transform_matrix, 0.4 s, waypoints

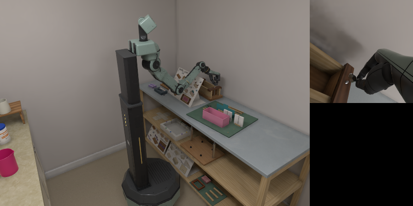R 801 97 168, 13 -25 -96, 98 -12 17, 0, tips 20 49 148, 23 65 150, 8 54 76, -13 51 68. Base. Camera -575 -1562 1080, 35 81 -47, 91 -42 -5
matrix: 0.158 0.979 0.131 0.801 0.961 -0.122 -0.248 0.097 -0.227 0.165 -0.960 0.168; gripper: 0.000; thumb: 0.020 0.049 0.148; index: 0.023 0.065 0.150; middle: 0.008 0.054 0.076; ring: -0.013 0.051 0.068
base: 0.000 0.000 0.000

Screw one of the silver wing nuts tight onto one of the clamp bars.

matrix: 0.162 0.978 0.132 0.801 0.959 -0.124 -0.254 0.096 -0.232 0.168 -0.958 0.162; thumb: 0.023 0.063 0.143; index: 0.024 0.052 0.145; ring: -0.013 0.052 0.068
